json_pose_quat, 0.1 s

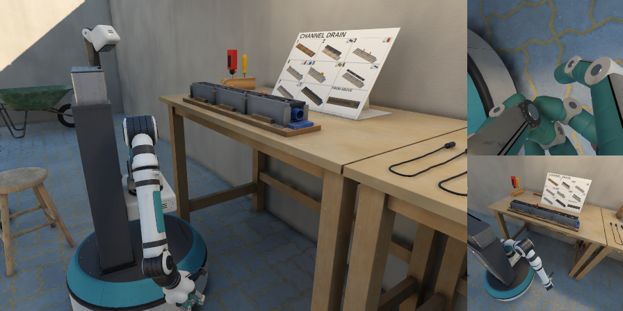R 101 -457 292, 41 21 -89, -79 -41 -46, 18, tips 0 29 98, 27 -9 146, 5 -10 115, -6 -9 116, -27 -9 147. Base. Camera -107 -1252 1100, 40 85 -34, 90 -43 -1
{"arm": {"position": [0.101, -0.457, 0.292], "rotation": [0.202, -0.830, 0.506, -0.121], "gripper": 0.018, "thumb": [0.000, 0.029, 0.098], "index": [0.027, -0.009, 0.146], "middle": [0.005, -0.010, 0.115], "ring": [-0.006, -0.009, 0.116], "little": [-0.027, -0.009, 0.147]}, "base": [0.000, 0.000, 0.000]}

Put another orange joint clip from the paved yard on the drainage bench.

{"arm": {"position": [0.097, -0.458, 0.231], "rotation": [0.237, -0.820, 0.500, -0.144], "thumb": [0.000, 0.028, 0.099], "middle": [-0.004, -0.012, 0.106], "ring": [0.003, -0.010, 0.108]}}
